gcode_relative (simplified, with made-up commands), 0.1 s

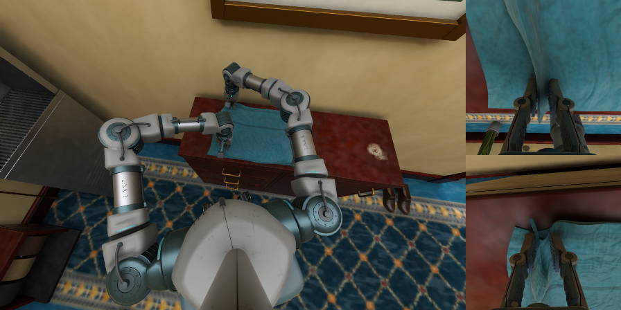R 657 -171 864, 2 2 -100, -45 -89 -3, 20. L 421 -71 864, 1 1 -100, -45 -89 -2, 13. Base. Head -16 68. Camera 92 -17 1578, 36 -10 -93, -28 -96 0

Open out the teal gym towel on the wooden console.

T1 G91 G1 X0.0 Y0.1 Z0.4 A0.0 B0.0 C0.0 S9.9
T2 G91 G1 X0.5 Y-0.3 Z0.6 A0.2 B-0.1 C0.0 S6.4
